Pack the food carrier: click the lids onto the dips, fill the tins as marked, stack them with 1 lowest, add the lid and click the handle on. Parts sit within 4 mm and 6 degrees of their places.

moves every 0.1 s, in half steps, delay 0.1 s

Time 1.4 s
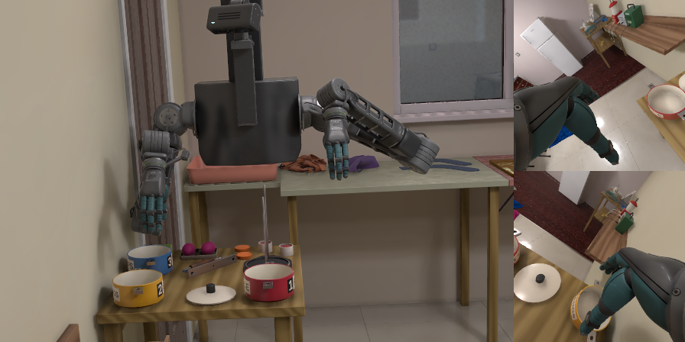C510 R430614702500600500495500400096t515488623i521606624m504606625r487607622e409631782 L547587710501600500505500600096t515512623i521394624m504394625r488393622e617589766

hold
R500498500 L500498500
R500490500e500490500 L500490500e500490500
R500478500e500478500 L500478500e500478500
R500466500e501466502 L500466500e501466502
R500458500e500458500 L500458500e500460500
R500450500e501454496 L500450500e499454496
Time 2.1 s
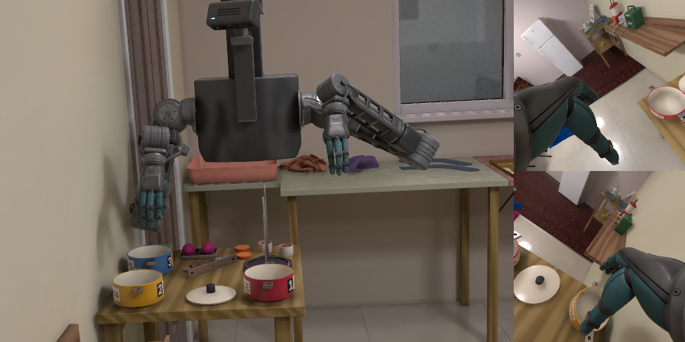C510 R430609702500600500495500400096t515488623i521606624m504606625r487607622e409625782 L547581710500600500505500600096t515512623i521394624m504394625r488393622e617582766

R500446500e500452492 L500446500e498454492
R500450500e500454494 L500452500e499454496
R500456500e499458498 L500456500e499456498
R500462500e501460502 L500462500e500460500
R500460500e501458502 L500460500e500460500
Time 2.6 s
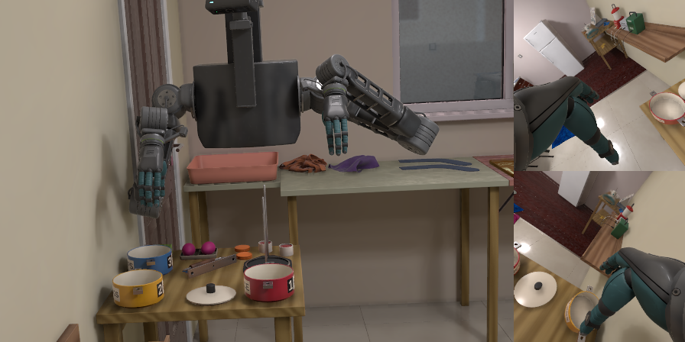C510 R430596702500600500495500400096t515488623i521606624m504606625r487607622e409613781 L547568710500600500505500600096t515512623i521394624m504394625r488393622e616571765

R500458500e500458500 L500458500e500458500
R500460500e500458500 L500458500e500458500
R500458500e500458500 L500458500e500458500
R500460500e501458502 L500460500e501458502
R500458500e500458500 L500458500e500458500
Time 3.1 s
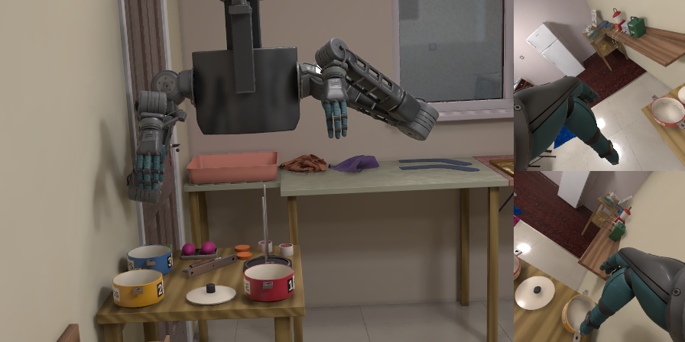C510 R430585702500600500495500400096t515488623i521606624m504606625r487607622e409602781 L547557710500600500505500600096t515512623i521394624m504394625r488393622e616559765

R500460500e501460502 L500460500e501458502
R500456500e499456498 L500456500e500458500
R500458500e500456500 L500458500e500458500
R500460500e499458502 L500458500e500458500
R500460500e501458502 L500460500e501458502
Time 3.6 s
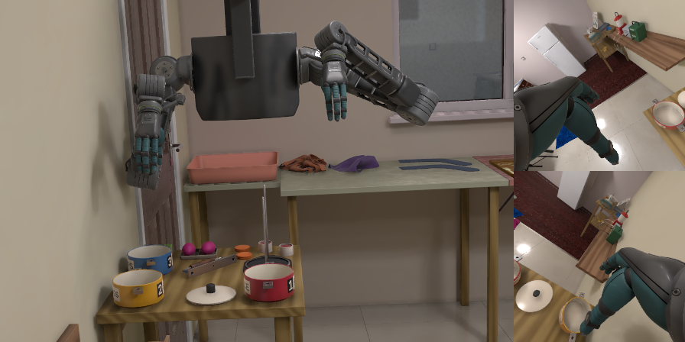C510 R430574702500600500495500400096t515488623i521606624m504606625r487607622e409591781 L547546710500600500505500600096t515512623i521394624m504394625r488393622e616548765

R500458500e500458500 L500458500e500456500
R500456500e499458498 L500458500e500458500
R500458500e500458500 L500458500e500458500
R500466500e500460506 L500466500e502460506
R500476500e499466513 L500476500e505466509
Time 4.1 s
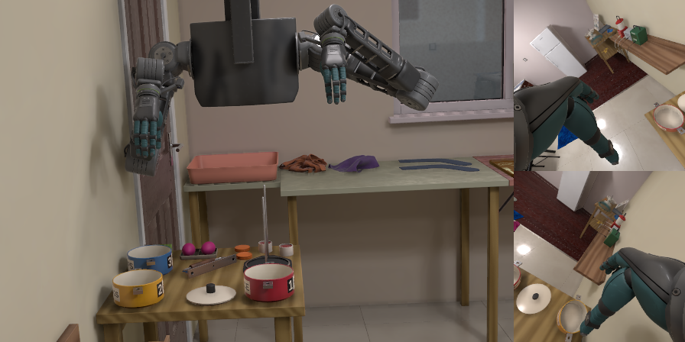C510 R430563702500600500495500400096t515488623i521606624m504606625r487607622e409580781 L547535710500600500505500600096t515512623i521394624m504394625r488393622e617537765

R500488500e500480508 L500488500e502480506
hold
hold
hold
hold
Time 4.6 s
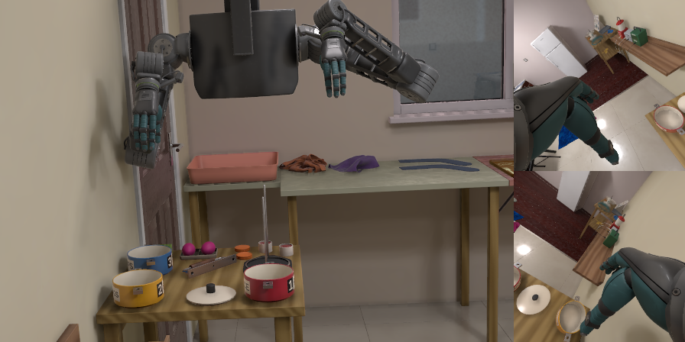C510 R430561702500600500495500400096t515488623i521606624m504606625r487607622e409577782 L547533710501600500505500600096t515512623i521394624m504394625r488393622e617535766

L500498500
R503500503 L509500502e514490513
R511502509500498500500 L526506503498500501500e531478537
R521506515502496499500 L545512504e543474561
R526508518502494499500 L553514506498500501500
R526508518 L555514506
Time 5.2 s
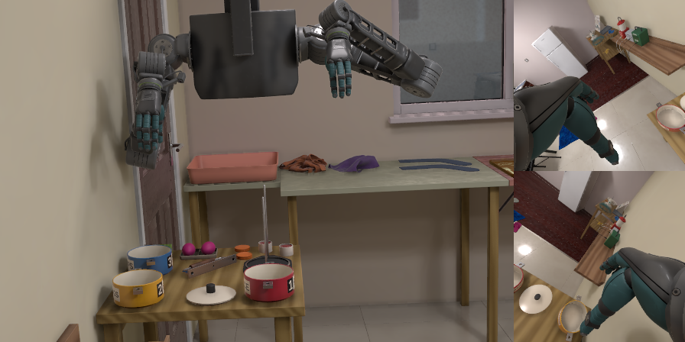C510 R433561704501600501497501400096t515488623i521606624m504606625r487607622e410578784 L553535711500600499505501600096t515512623i521394624m504394625r488393622e625530777

R526510518501496502500 L556514508498500501500e537462583
R528510519502494501500 L553514506496500499500e519494571
R529510521502494501500 L551514505e498544552
R529510521502494499500 L552516507498500501500e478580541
R531510523502494499500 L558516507498500501500e475580544
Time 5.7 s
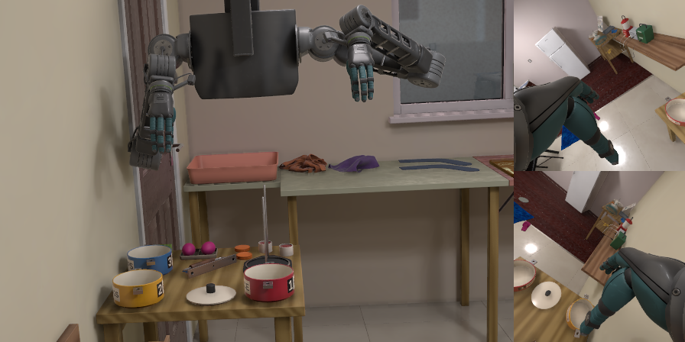C510 R440564709500600502502502400096t515488623i521606624m504606625r487607622e411580787 L567539712500600497505503600096t515512623i521394624m504394625r488393622e628534794

R544514532502492501500 L576522513496500501500e472574564
R556520539502490501500 L594528518496500499500e466574580
R563520543502488499500e490502517 L603534528496498499500
R563522543504488499500e482498511 L603534534496498499500
R560522544504488501500 L597534546494500500500
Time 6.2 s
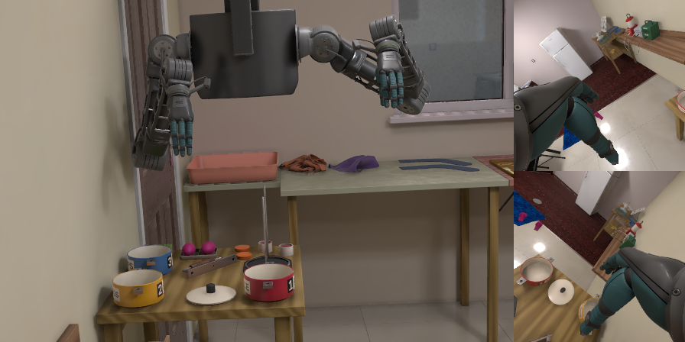C510 R453568718499600504511504401096t515488623i521606624m504606625r487607622e411581792 L589545717499600493505507600096t515512623i521394624m504394625r488393622e617554813

R562522545504488501500 L592532556493500498500
R564522545504488501500 L584534566494500500500
R562520543502488501500 L576534573494500500500
R562520543502488499500 L566534582494500500500
R562520543504488499500 L556534591496500499500
